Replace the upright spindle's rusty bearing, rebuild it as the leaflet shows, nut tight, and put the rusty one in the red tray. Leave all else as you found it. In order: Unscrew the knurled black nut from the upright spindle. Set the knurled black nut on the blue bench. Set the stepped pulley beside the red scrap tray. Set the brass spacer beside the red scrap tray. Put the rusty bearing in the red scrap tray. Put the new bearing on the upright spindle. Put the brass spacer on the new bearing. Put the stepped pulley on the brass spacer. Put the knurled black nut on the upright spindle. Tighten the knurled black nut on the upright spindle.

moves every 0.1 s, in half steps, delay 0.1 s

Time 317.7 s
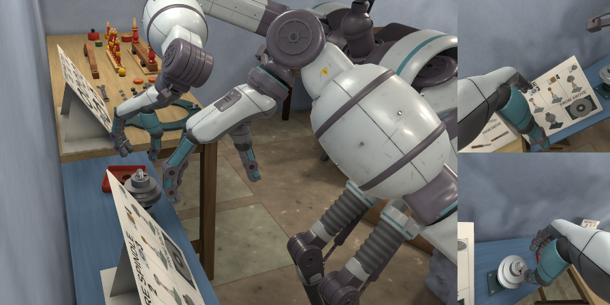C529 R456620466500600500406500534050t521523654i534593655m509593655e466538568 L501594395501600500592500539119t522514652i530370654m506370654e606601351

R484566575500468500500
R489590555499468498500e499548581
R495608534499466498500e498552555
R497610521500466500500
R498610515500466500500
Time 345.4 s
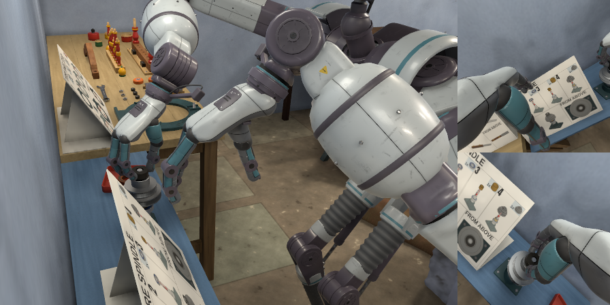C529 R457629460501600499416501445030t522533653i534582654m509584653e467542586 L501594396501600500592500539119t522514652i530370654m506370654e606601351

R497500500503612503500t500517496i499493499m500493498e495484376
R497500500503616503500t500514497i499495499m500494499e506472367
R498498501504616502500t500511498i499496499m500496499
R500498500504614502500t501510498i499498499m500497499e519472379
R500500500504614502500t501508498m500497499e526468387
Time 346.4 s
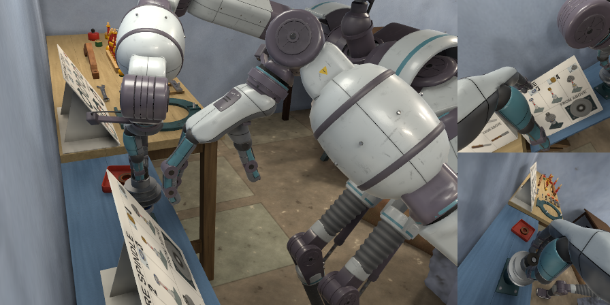C529 R456630460500600499489501599032t522532653i533583654m509584654e469540537 L501595395501600500592499539119t522514652i530370654m506370654e606601351

R501498502500612500500
R500498500500606500500t502520495i499491498m500490497
R500496500500592497500t502519495m500491497
R500496500500556497500t502518496i498492498e494504524
R500496500499522498500t501516496i498493498m499492497
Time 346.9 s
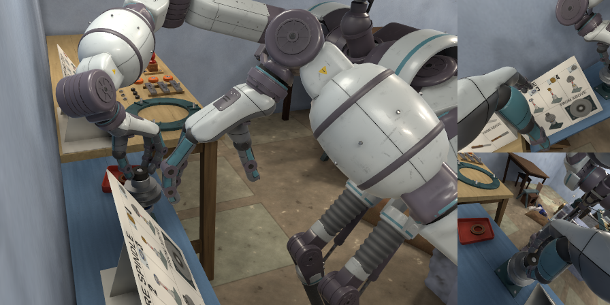C529 R456630460499600501576500565030t522532653i534582654m509584654e466547540 L501594396501600500592500539119t522514652i530370654m506370654e606601351

Rt502514497i499494499m499493498
Rt502512498i499494499m500494498
Rt501509498i499496499m500495498
Rt500503499i499498499m500498499
R503496500500492500500t499500500i500500499m499500500
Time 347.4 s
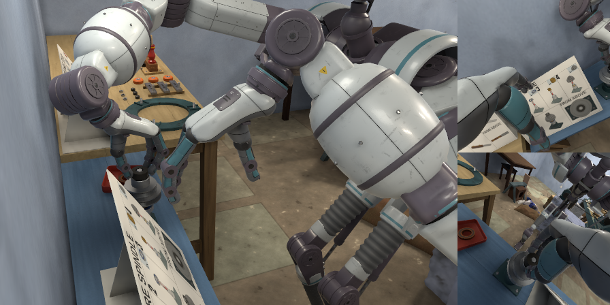C529 R456630460500600500582500557031t522532653i534583655m509584654e466546542 L501594396501600500592500539119t522514652i530370654m506370654e606601351

R503496500500460500500m500501500
R502496499500426500500t499500500i500501500
R502500499500400500500t500500499m500502500e512484468
R502500499500390500500t499498499i500503500m500503500
R503500500501386502500t500495499i500506500m500505500e513464491
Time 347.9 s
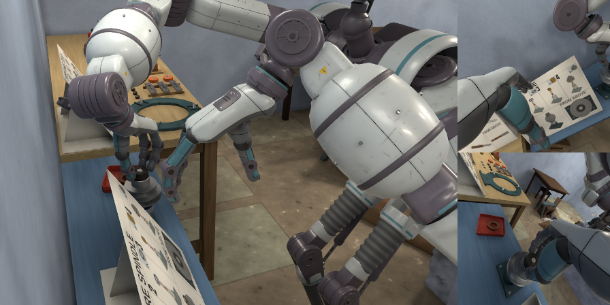C529 R456630460501600499539500592035t522530653i534585654m509586654e467545537 L501594395501600500592499539119t522514652i530370654m506370654e606601351

R501500502501384502500t500495500i500507500
R501500502500384503500t500497500i500504500e511450525
R498500501500386503500e519428534
R500500503500384503500i500499500
R500500503500384500500
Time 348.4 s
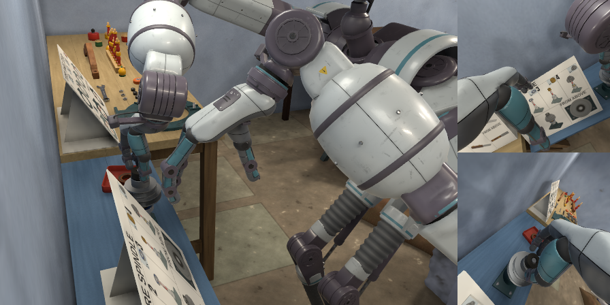C529 R456630460500600500441500581045t522525653i534591654m509590655e471533541 L501594395501600500592499539119t522514652i530370654m506370654e606601351

R500502503500384500500
R497500503497384500500
R500502503497384500500
R500500503497386500500i500499500m500498500e496514629
R501500502499390498500t500504500i500496500m500495500
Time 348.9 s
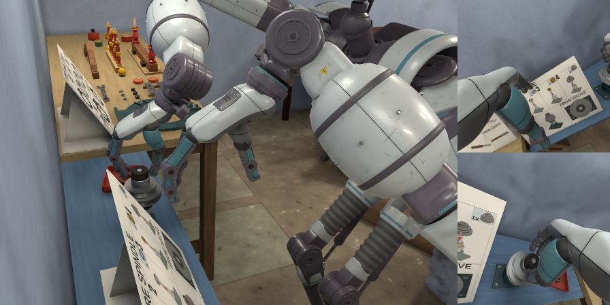C529 R457630460500600501401500490045t522525653i534590654m509590655e469529565 L501594396501600500592500539119t522514652i530370654m506370654e606601351

R500500500497396497500i500496500e503524612
R498502501496408498500i500496500m500495500
R498502501496420498500t500503501i500496500m500496500e510502560
R498502501497430497500i500496500
R499498498497456497500t500504500i499499500m500498499
